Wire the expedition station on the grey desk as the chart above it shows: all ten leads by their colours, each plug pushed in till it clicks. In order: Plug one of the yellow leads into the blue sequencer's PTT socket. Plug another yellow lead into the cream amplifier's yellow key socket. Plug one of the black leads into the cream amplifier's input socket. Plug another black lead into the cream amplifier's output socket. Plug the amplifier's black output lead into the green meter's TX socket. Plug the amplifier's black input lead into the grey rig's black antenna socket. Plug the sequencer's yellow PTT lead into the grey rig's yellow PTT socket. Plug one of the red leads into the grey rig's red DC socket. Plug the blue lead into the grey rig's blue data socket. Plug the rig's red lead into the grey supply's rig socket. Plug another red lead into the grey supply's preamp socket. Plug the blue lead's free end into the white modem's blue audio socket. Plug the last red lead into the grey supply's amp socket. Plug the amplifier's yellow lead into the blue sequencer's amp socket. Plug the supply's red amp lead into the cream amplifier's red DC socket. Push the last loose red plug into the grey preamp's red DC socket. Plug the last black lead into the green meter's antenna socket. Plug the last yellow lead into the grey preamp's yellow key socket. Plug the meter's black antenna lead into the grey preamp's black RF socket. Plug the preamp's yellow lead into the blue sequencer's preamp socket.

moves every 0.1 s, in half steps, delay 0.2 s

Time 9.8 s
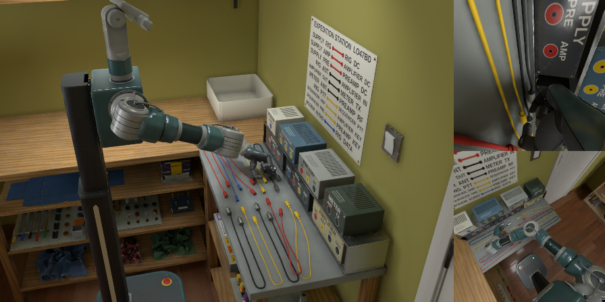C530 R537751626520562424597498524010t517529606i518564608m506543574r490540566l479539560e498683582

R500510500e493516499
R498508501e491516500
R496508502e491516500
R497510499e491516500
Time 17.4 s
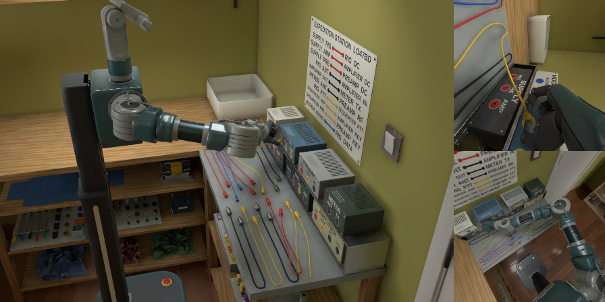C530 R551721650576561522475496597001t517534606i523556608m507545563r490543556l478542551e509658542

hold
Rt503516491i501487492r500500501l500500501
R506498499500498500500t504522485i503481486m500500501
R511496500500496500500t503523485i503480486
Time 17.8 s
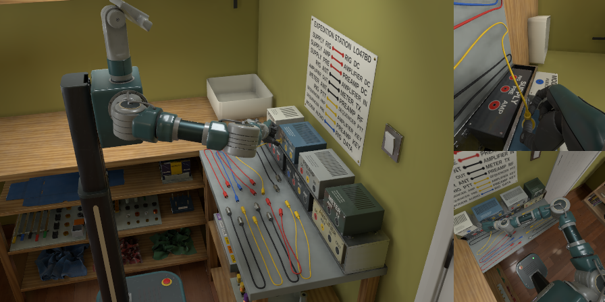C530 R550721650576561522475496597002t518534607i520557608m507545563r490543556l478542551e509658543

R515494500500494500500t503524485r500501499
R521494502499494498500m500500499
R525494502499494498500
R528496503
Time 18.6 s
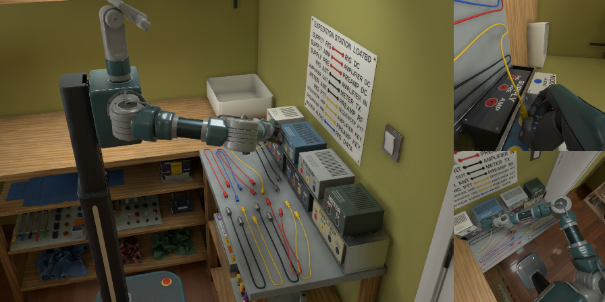C530 R554719651574561528468496595000t521540604i520551604m507545562r490543556l478542551e509654544

Rt498512493i502489494m500500501r500500501l501500500
Rt499510495i502491496m500500502r500499501l500499501
Rt498508496i501493497m500500503r500499502l500499502
Rt498506497i501495498m500500503r500499503l501499502
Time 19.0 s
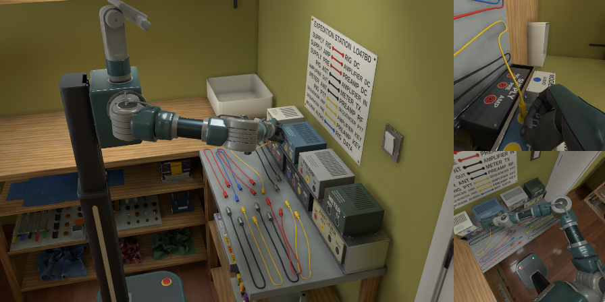C530 R555719651574560528467496594000t521541604i520550605m507544563r490543556l478542551e509654544

R501502502500500500500t497503499i500498500m500500503r500499503l501499502
Rt497501499i499499500m500499503r500500504l501499503
Ri500499500m500499503r500500503
R502502504t499503498r500500503
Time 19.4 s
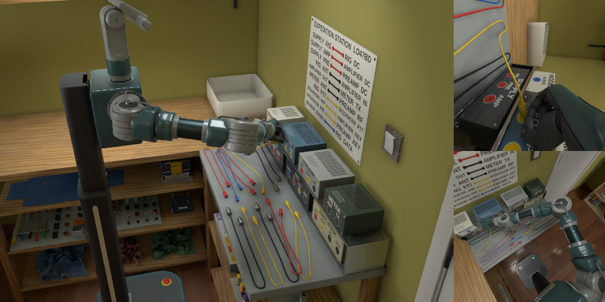C530 R555719651575560529467496594000t520540605i520551606m507544566r490541558l478540553e509655543

Ri501498499
R497502503t499502499i500499500m500501498r500501499l500501499
R490504502t499501499i499500500m500500497r500501498l500501498
R487504499t498499500i499501501m500500497
Ri500502501m500500499
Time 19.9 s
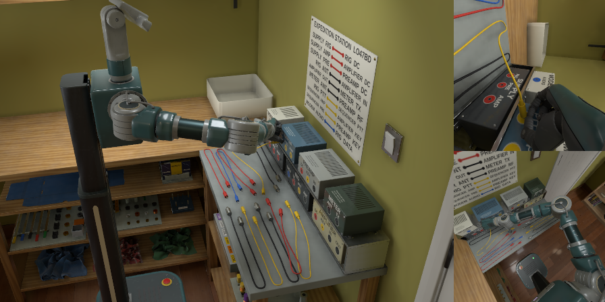C530 R555718651575560529467496594000t519540605i520551606m507544568r490541560l478540555e509655543

Rm500500501r500500501l501500500
Rt500503498i501498499m500500502l501499501
R495504502t501509495i501493496
Rt501509495i501492495
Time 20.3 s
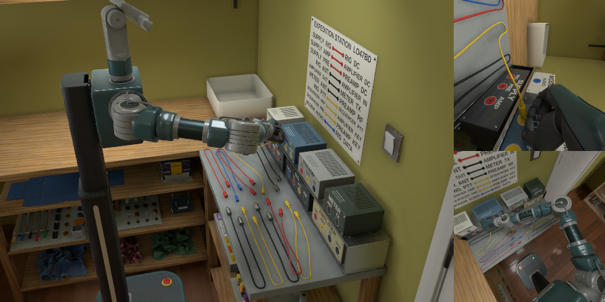C530 R553719650575560529467496594000t518538605i520552606m507544566r490542559l478541553e509655542

Rt501507497i501494497m500501498r500501499l500501499
R492502501t500502499i500499500m500500497r500501497l500501498
R487504499t500498501i499502502m500500497
R486504498m500500499r500500499
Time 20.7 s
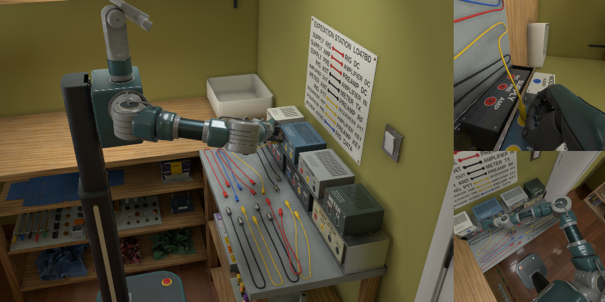C530 R553719651575560529467496594000t518540604i521551605m507544567r490542559l479540554e509655542

Rm500500501r500500501l501500501
R494502501t500502499i500498499m500500503r500499503
Rt502511493i502490493l500499502
Rt502514491i502488491m500500501r500500501l500500501
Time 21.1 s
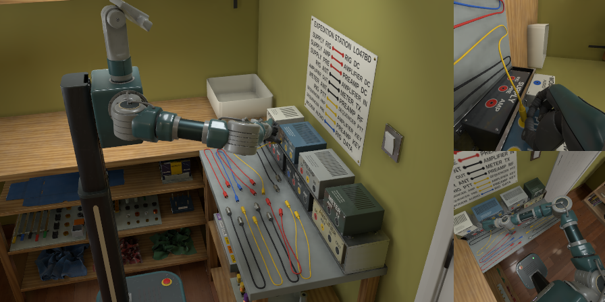C530 R552719650575560529467496594000t518538605i520552607m507544565r490542558l478541553e509655542

Rt502512493i503490494m500501498r500501498l500501498
Rt501507496i501495497m500500497l501501498
R494500501t500502499i500499500m500500497r500501497l500501498
R488500499t500498501i500502502m500500497l500501498
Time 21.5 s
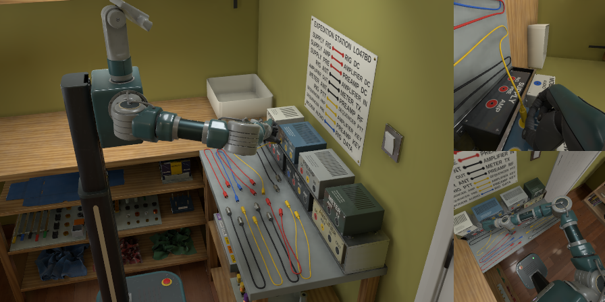C530 R551719650574560529467496594000t518540604i520551605m507544567r490542559l478541554e509655541

R481500497m500501499l500500499
R477500497i500502501m500500502r500499501l501499501
R474496496t500502498i500498498m500499504r500499503l501499503
R477488497t501511493i502490493
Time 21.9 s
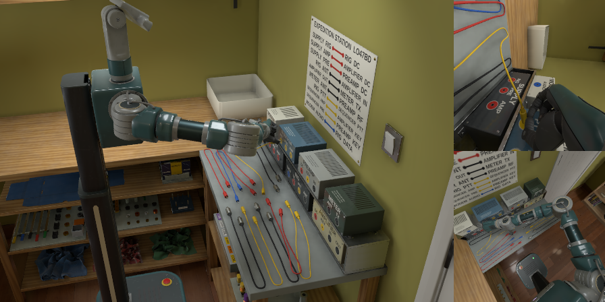C530 R549719650574560529467496594000t518538605i520552607m507545563r490543556l478542551e508656540

R479478498t503519487i504483487m500500501r499500501l500500501
R482466499t503517489i504486490m500501498r499501498l500501498
R487462499t502512493i503490494m500500497
R488466499t501507496i501494497m500500497r500501497
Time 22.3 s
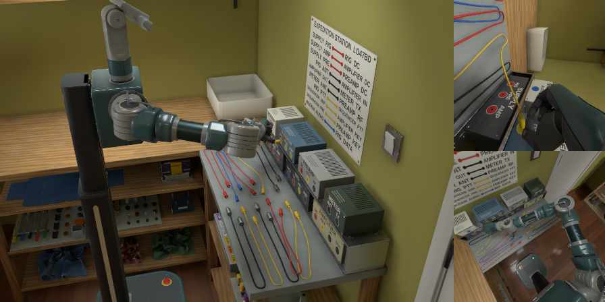C530 R545717649574560529467496594000t518540604i520550605m507544567r490542559l479541554e508655538

R491476500t501502498i501498499m500500497l500501498
Rt500498500i500503501m500500497r500501498
Rt500498500m500501500r500500499l500500499
Rm500500503r500499502l501499502
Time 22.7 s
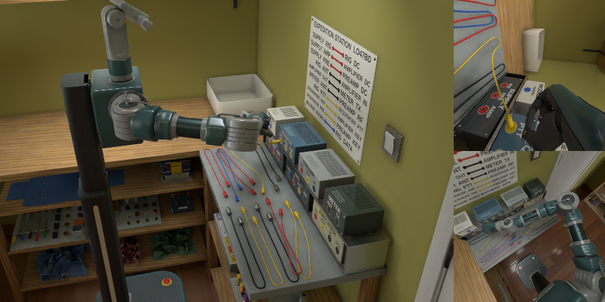C530 R543710648575560529467496594000t518540605i520550606m507544563r490543556l478542551e508649537

Rt501506497i501494497m500500505r500499504l501498503
R499502503500502500500r500499502l500500502
R504506505500506500500t500499500i500502499m499499505r500500502l500500503
R507512506499508498500t499491503i498511501m499500506r500497504l500500503
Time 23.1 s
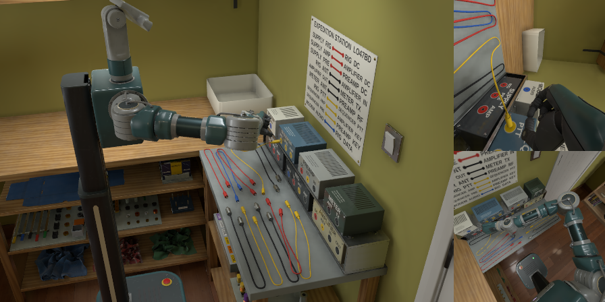C530 R543710648574560529467496594000t518539604i520552606m507544565r490542557l478541552e508649537

R510516507499510498500t500488502i498516502m500500506r500499507l501498505
R512516508499512498500t500489502i498512502m500500505r500499505
R510514507501512497500r500501503l500499503
R505510506502508499500i499501500r500500502
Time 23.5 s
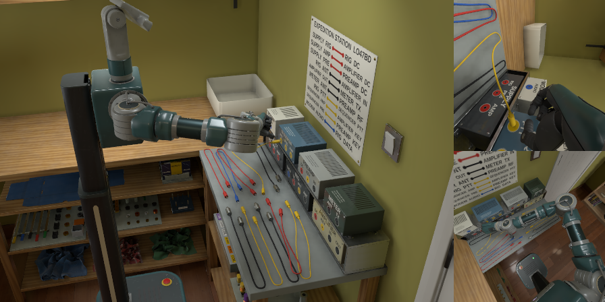C530 R545712649576560524472496596005t517533606i519561607m506544571r490540562l478541556e508652539

R502504504500504500500t499500500
Rt500501500l501499501
Ri500499500
hold
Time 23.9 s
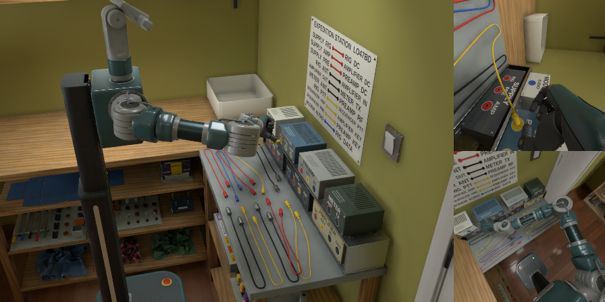C530 R547715650578560520479496598013t518527606i518566608m506543574r490540566l478540559e509656541

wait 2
Rt500504499i500496499m500500499r500500499l500500499
Rt500501500i500499500m500501500
Rt500504499i500496499m500500499r500500498
Rt500499500i500501500m500500501r500500501l500500501
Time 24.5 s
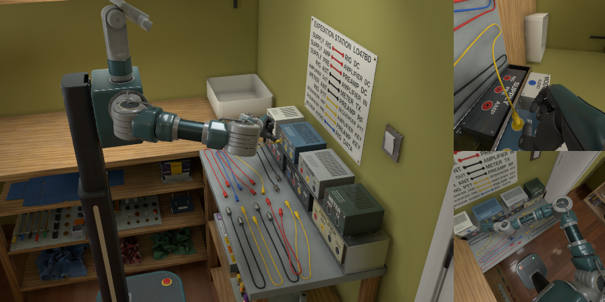C530 R547715650578560519479496598009t518530606i518564607m506543574r490540566l479539559e509656541

Rr500500501l500500501
R498502501t500498501
R501508502
R504514505
R506518504
R508518503
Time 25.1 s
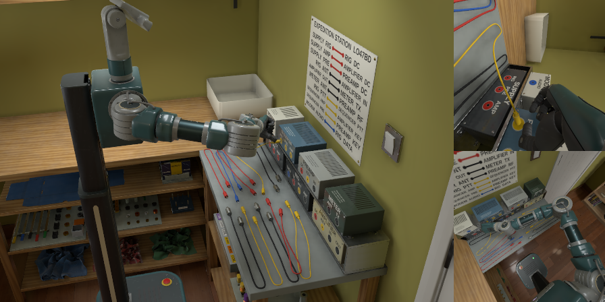C530 R547715650578560519479496598010t518529606i518565607m506543574r490540566l479539560e508656541

R506518504
R506516504
R506514504
R504512505
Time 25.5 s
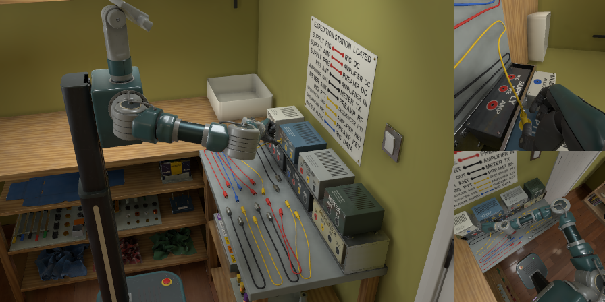C530 R549720650578560519479496598010t518529607i518565607m506543574r490540566l479539560e508660542

hold
hold
Rt500502500i500498501
Rt500505500i500496501
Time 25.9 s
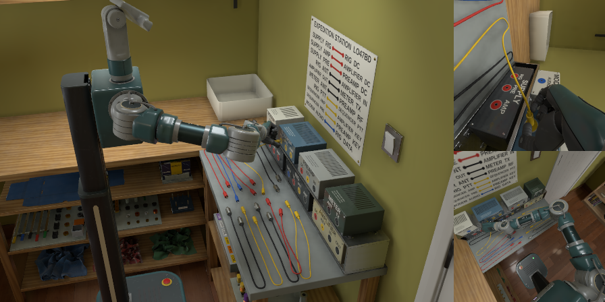C530 R551722651578560519479496598010t518529607i518565607m506543574r490540566l479539560e508662543

Ri500495500
Ri501494500
Rt500498500i501494500
Rt500497500i501495500
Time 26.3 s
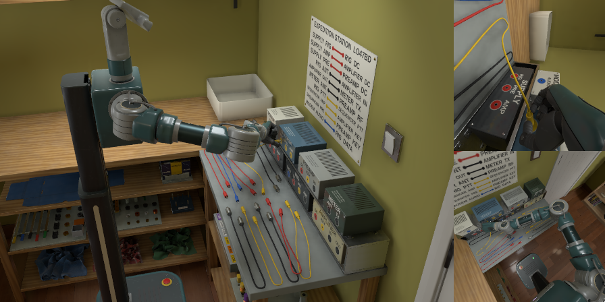C530 R550722651578560519479496598004t518533607i518561608m506543574r490540566l479539560e508662543

Rt501505497i501494496m500500499r500500499l500500499
Rt502515492i503487490m500500497r500500497l501500497
Rt503522487i504482486
R497496499m500500497r500500497l501501497
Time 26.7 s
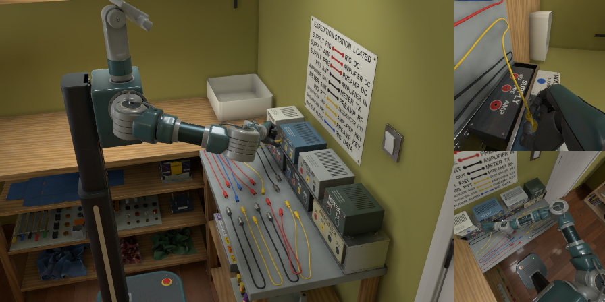C530 R550722651578560519479496598002t518533606i519556608m506543574r490540566l479539559e508662543

R501492497t502522487i505479486m500500497r500500497l501500497
R505492498500498500500t502522486m500500497r500500497
R510492498499496498500i505479485m500500497r500500497l500500498
R514492498499496498500
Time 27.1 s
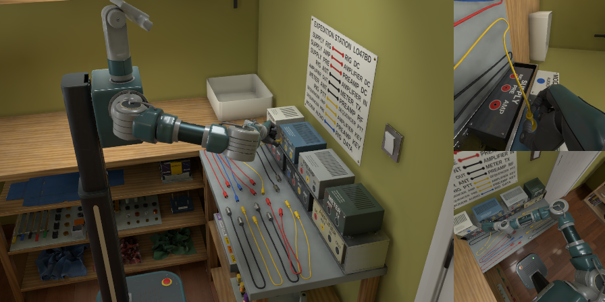C530 R550722651578560520478496597001t519534607i519557608m506544570r490540562l479539555e508661543

R520492500502494499500m500500497r500501497l500500498
R524492500502494499500
R528492498499496498500t498522486m500500497l500501498
R531494501
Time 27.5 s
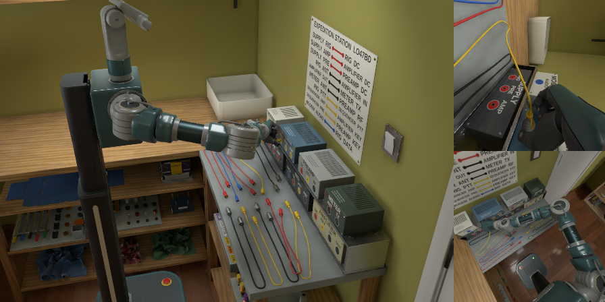C530 R551721651576560524473495596001t522534606i519557607m506544566r491540559l479539553e508660543

R531494501499500498500t498522486m500501498r499501499
R529494500
Ri505480486m500501499l500501499
Rr500501499
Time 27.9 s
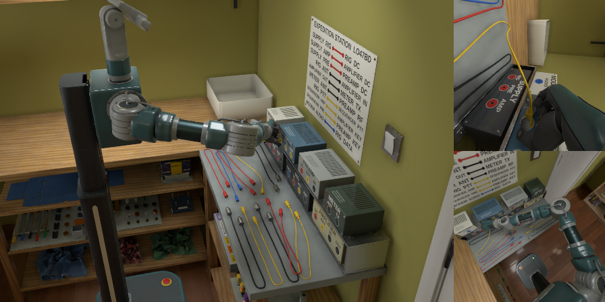C530 R553720651575560526470496595001t525535606i519556607m506544564r490541557l479540552e509658543

R521494497
hold
hold
hold
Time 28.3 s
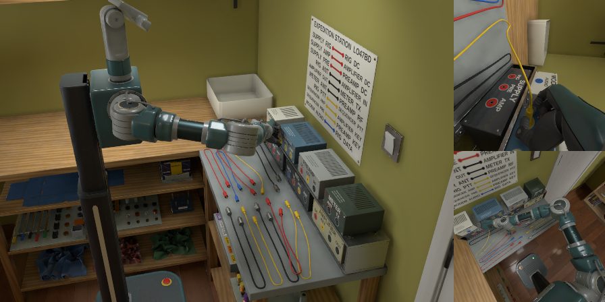C530 R553721652575560527470496595000t527536605i519557607m506545563r490542556l478541551e509658544

hold
R515498495498496496500
R509502491499490498500
R505506491499486498500
R500508491499486498500
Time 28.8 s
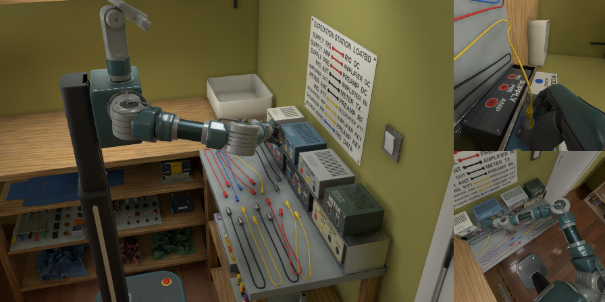C530 R553721652575560528468496595000t527536605i519557607m506545563r490542556l478541551e509657543

R500506491500492500500
hold
hold
hold
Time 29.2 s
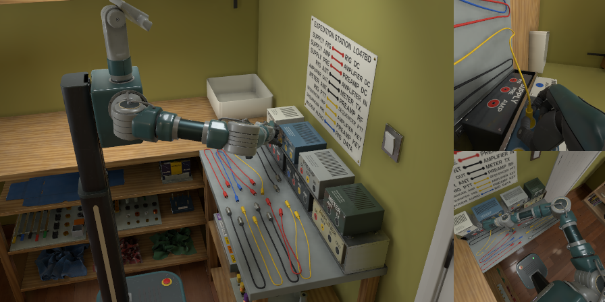C530 R553721651572559535459496591000t525537606i518557608m506545563r490542556l478541551e509656542

R507502497
R510500498499500498500
R514500498499498498500
R520498500500498500500
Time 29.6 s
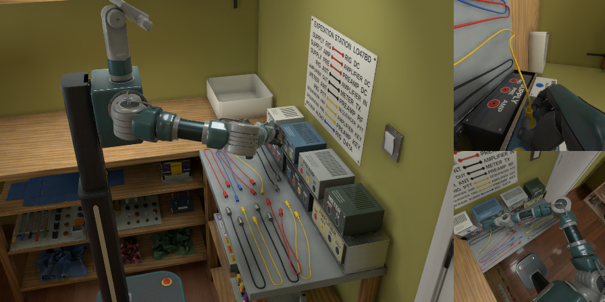C530 R553721651572560535459496591000t524537606i518557608m506545563r490542556l478541551e509656542

R524496500500498500500
R527496501499498498500
R529496500t496519488r500501499l500501500
R523494498499500498500
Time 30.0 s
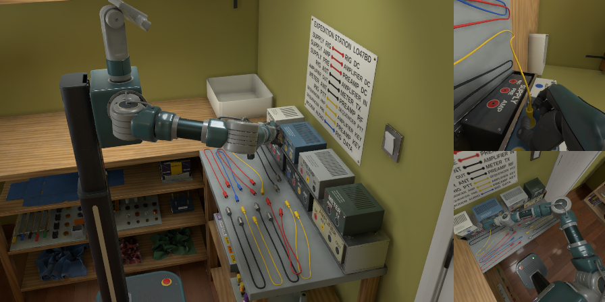C530 R553721651571560538456495590000t525537605i518557608m506545563r490542556l478541551e509655543

R523494498
hold
hold
R517496499t497510495i502488494
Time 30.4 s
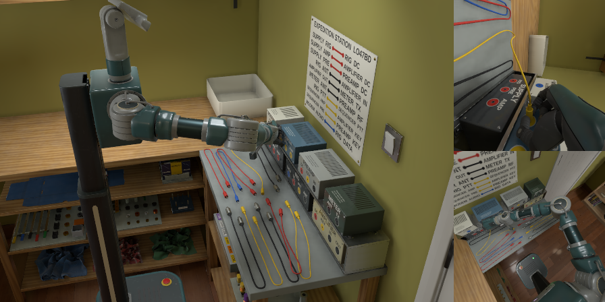C530 R554721652570560539455496589000t526537605i518557608m506545563r490543556l478542551e509654544

R510498498t499500500i500499500
R507500497t500499500i500501500
R505500498t500498500i500501500
R504500498t500497500i500501499
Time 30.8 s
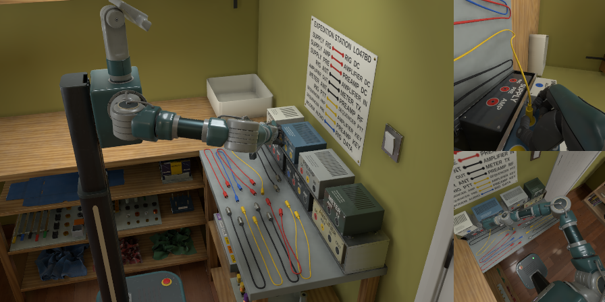C530 R554721652571559538455496589000t526537605i518558608m506545563r490543556l478542551e509655544

Rt499496501i500501499
R498494495t497491503i499506500m500499504r500499504l501498502
R491488491t495492504i499504500m500499505l500499502
R475478483502502504500t491490503i499505500m500499507r500497504l501498505
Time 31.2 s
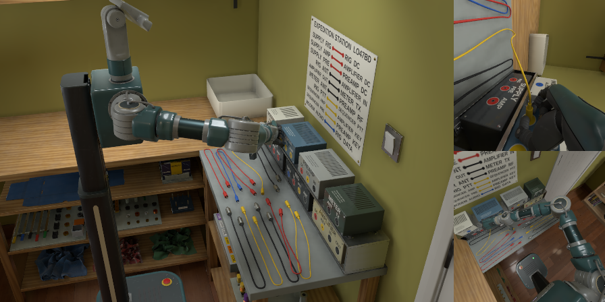C530 R555721651571559538456496590003t527535604i518561608m506545563r490543556l478542551e509655543

R455472474503506507500t490493501i500501500m500500506r500499505l500499504
R432474465505512511500t494500499m500500505
R417478456507518515500t498503499i500499500m500500503r500500504l500500502e482504436
R416482450509524520500t501504499m500500502e477516434
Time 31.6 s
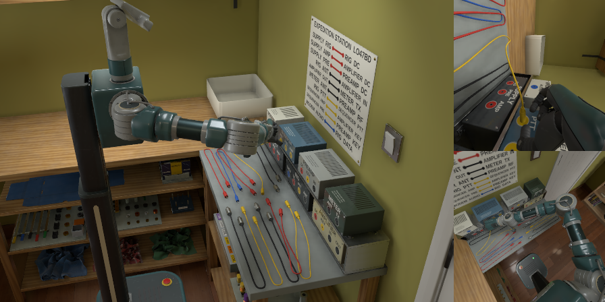C530 R548716646570561536459493591015t517525608i517566608m506544571r490540562l478540556e508652537

R425486446510530526500r500500502l500500502e472528432
R438490440512536532500r500500502e467532431
R452490436516542536500e463528433
R462492436517544538500l501500501e461526438
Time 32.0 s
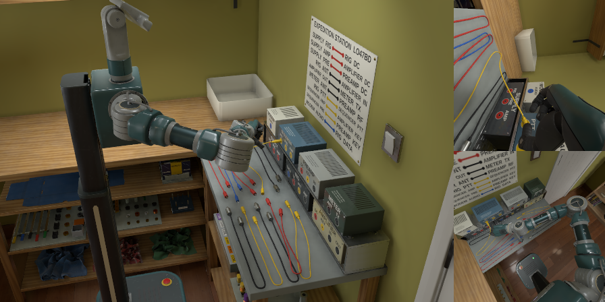C530 R531713634565571528480481596011t517529606i517565608m506543574r490540565l478540558e503656522

R471496434515544539500l501499501e460520441
R480508432515546539500e459516444
R491518432517546538500
R501528429517546538500
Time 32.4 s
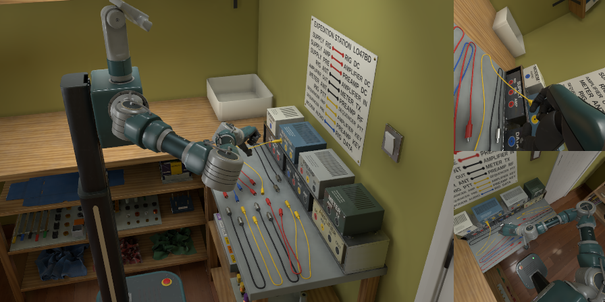C530 R523712619550585518520468593010t518529606i517565608m506543574r490540566l479539559e494662508

R511536427516546541500
R516540429516546541500
R520542432517546538500
R529544437516544536500
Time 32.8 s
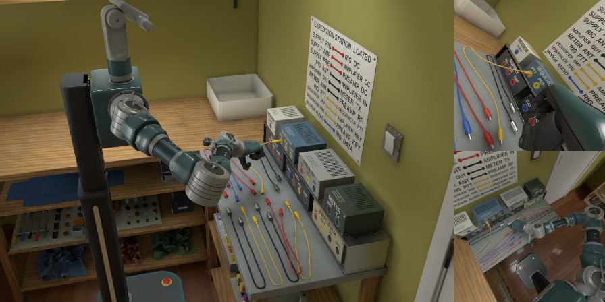C530 R523720603528595517560469574010t518529606i517565608m506543574r490540566l479539559e485665498

R543548444514540535500
R564552456513538534500e503500503
R578558465513536529500e518502516
R584558473511532526500e525510526
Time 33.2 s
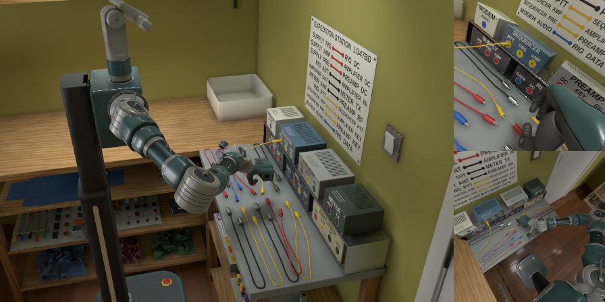C530 R530730589507597523587483546011t518529606i517565608m506543574r490540566l479539559e478666492

R579558480508526523500
R561552486507520516500
R544544491504514509500
R523530496502508504500
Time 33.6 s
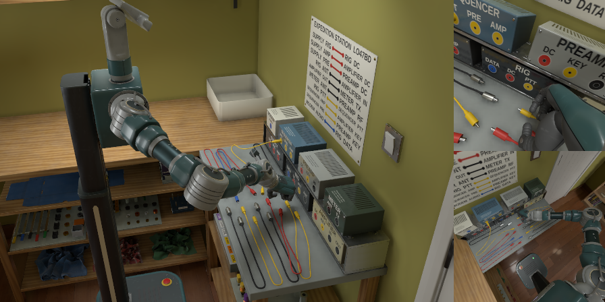C530 R548743584494595531597498525011t518529606i517565608m506543574r490540566l479539559e484668497

R509518500
R501508502
hold
hold
